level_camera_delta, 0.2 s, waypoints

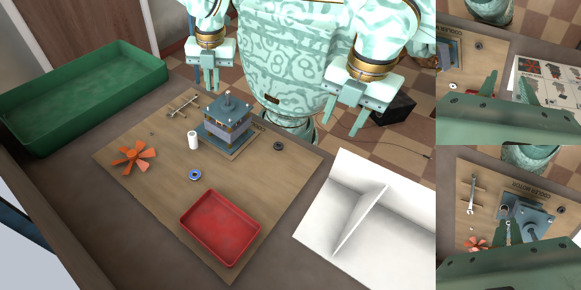R -27 402 546, 0 100 0, 99 0 -16, 9. L 234 365 359, -1 100 -1, 76 0 -65, 46. Base. Camera 1375, -2 76 65, 100 3 0

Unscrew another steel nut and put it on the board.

R453520498500525500491 L500500500 B500500500
